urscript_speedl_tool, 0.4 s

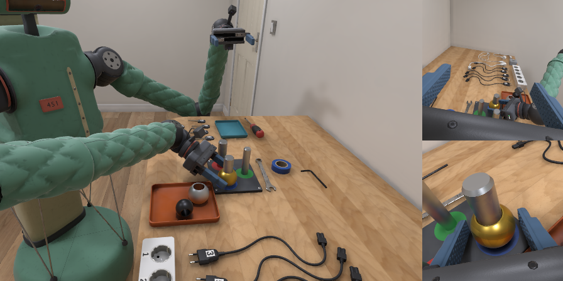R 68 447 635, 83 44 -35, -39 0 -92, 67. L 83 118 934, 15 7 -99, -99 7 -15, 110. Camera 481, 2 46 89, 100 -5 0

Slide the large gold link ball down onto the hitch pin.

speedl(in_tool([0.031, 0.001, -0.033, 0.00, -0.02, 0.00]), a=5) # right
rq_move(99) # right
speedl(in_tool([0.000, 0.000, 0.000, 0.00, 0.00, 0.00]), a=5) # left
rq_move(0) # left
